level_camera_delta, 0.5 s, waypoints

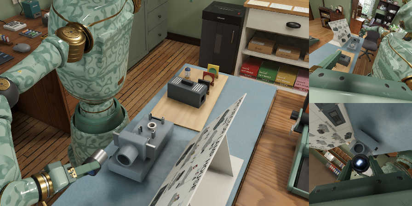R -187 621 503, 70 31 64, -58 77 27, 48. L 95 380 1221, -35 30 -89, -93 -3 36, 110. Base. Camera 737, -1 62 79, 100 1 0

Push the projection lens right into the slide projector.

R554534497502500499490 L500500500 B500500500
